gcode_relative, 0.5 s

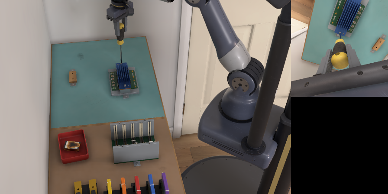R 615 14 222, 1 0 -100, 16 99 1, 31. Base. Camera -256 1214 1245, 38 -61 -69, -85 -53 0

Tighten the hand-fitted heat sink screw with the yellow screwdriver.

G91 G1 X3.0 Y-2.3 Z0.3 A-0.4 B-0.1 C63.5 S0.0
